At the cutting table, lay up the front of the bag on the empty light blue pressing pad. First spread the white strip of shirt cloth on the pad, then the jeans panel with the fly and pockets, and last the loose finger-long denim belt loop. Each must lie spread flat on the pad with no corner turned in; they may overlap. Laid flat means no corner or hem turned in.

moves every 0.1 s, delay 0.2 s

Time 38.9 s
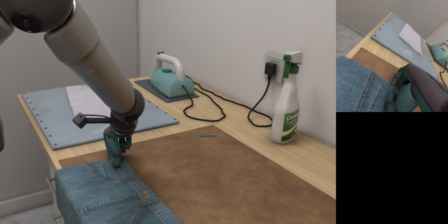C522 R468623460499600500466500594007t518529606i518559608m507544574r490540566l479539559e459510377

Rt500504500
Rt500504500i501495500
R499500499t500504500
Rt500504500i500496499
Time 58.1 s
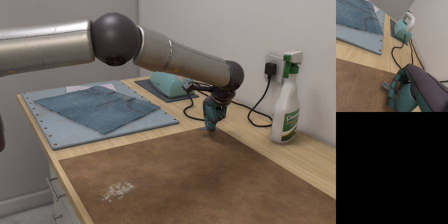C522 R535616503499600502488498599000t518536607i519552608m507545564r490542557l478541552e477533424

R473489517499500500500m500500502
R464493523r500500501
R460496526l501500501
R459498526m500499501r500499501
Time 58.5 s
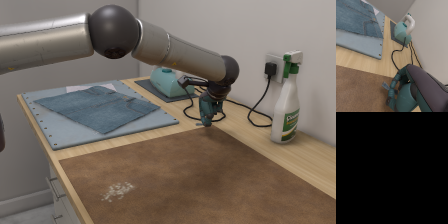C522 R530613507499600501488499599000t518536607i519552609m507544566r490542558l478541553e476527424

R458499526
R458499526r500500501
R458499527499500499500m500500501r500500501l500499501
R458499527t500503498
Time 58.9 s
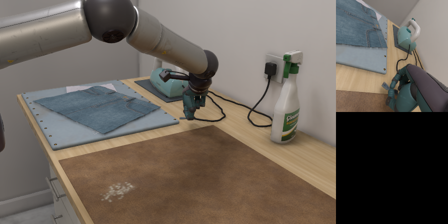C522 R517612516499600501488499599000t518536607i519552609m507544567r490541559l479541554e474520426

R458500527
R461505524
R465510522
R474515516
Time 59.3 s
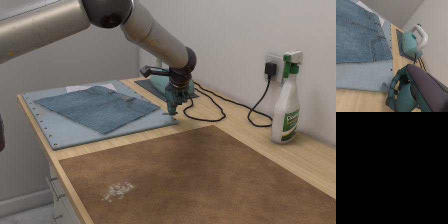C522 R503613524500600500488500599000t518536607i519552608m507544568r490541560l478540555e472515432

R483517510i500497498
R491515504
R496512501
hold
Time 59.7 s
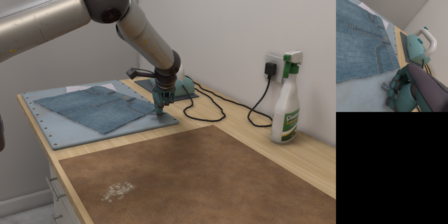C522 R495617530500600500488500599000t518536607i519552608m507544568r490541560l478540555e472516436

hold
hold
hold
hold
